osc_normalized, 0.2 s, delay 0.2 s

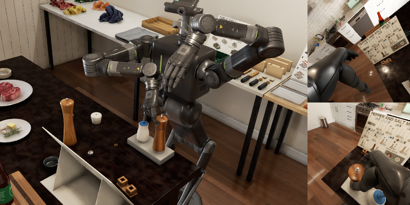R 292 145 208, -14 48 -86, 96 28 -1, 40, tips 14 9 124, 14 84 125, 7 44 64, -10 42 57, -22 42 52. L 398 279 491, 0 0 -100, -100 0 0, 96, tips 15 12 123, 21 -106 124, 4 -106 125, -13 -107 122, -28 -104 102. Base. Camera 1270 932 1056, -65 -56 -52, -68 73 7

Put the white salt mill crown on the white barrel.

[0.003, -0.007, 0.012, 0.000, 0.000, 0.000, 0.09, -0.002, 0.008, 0.000, 0.000, 0.000, 0.000, 0.000, 0.008, 0.022, 0.000, 0.004, 0.026, 0.000, 0.000, 0.000, 0.000, 0.000, 0.000, 0.000, 0.000, 0.000, -1.00, 0.000, 0.000, 0.000, 0.000, 0.000, 0.000, 0.000, 0.000, 0.000, 0.000, 0.000, 0.000, 0.000, 0.000, 0.000, 0.000, 0.000, 0.000]
